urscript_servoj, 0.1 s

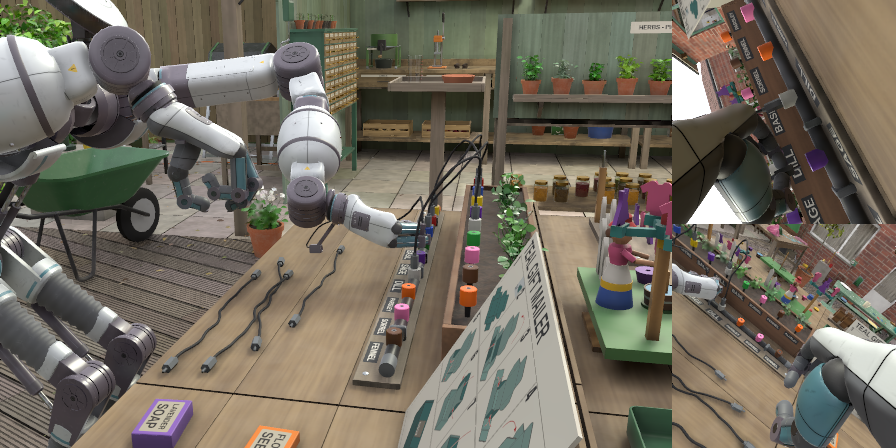R joints 129 87 -77 121 83 -70 26, 641 -429 238, 0 0 -100, 99 17 0, 9, tips 24 37 134, 26 80 136, 9 54 93. L joints 136 16 -125 99 7 -74 40, 913 -9 91, 79 58 -21, -60 80 -1, 0, tips 24 -43 134, 27 -69 137, 9 -56 79. Torso joints 288. Base. Camera 1029 -1326 499, -21 94 -28, 98 22 -1
servoj([2.2565, 1.5114, -1.3432, 2.1038, 1.4489, -1.2302, 0.4548]) # right
rq_move(235) # right
set_thumb([0.024, 0.037, 0.134]) # right
set_index([0.026, 0.080, 0.136]) # right
set_middle([0.009, 0.054, 0.093]) # right
servoj([2.3694, 0.2743, -2.1836, 1.7234, 0.1169, -1.2993, 0.6923]) # left
rq_move(255) # left
set_thumb([0.024, -0.043, 0.134]) # left
set_index([0.027, -0.069, 0.137]) # left
set_middle([0.009, -0.056, 0.079]) # left
set_torso([0.288])
set_base([0.000, 0.000, 0.0000])

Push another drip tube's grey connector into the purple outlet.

rq_move(234) # right
servoj([2.3588, 0.2756, -2.1855, 1.7162, 0.1068, -1.2933, 0.6966]) # left
set_thumb([0.028, -0.067, 0.120]) # left
set_index([0.033, -0.045, 0.119]) # left
set_base([0.000, 0.000, -0.0002])
